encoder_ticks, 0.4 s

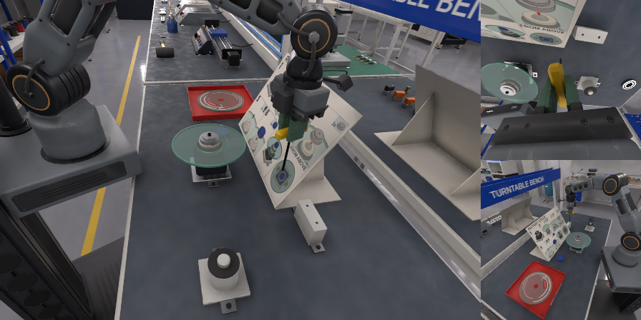R joints 47 33 77 0 70 -42, 418 -389 232, 0 0 -100, -8 -100 0, 17. Torso joints 557. Base. Camera 51 -678 511, 50 60 -63, 80 -60 6
2586,2425,2927,2045,2841,1566,17,557,0,0,2048

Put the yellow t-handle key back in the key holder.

2619,2610,2679,2046,2898,1715,0,557,0,0,2048
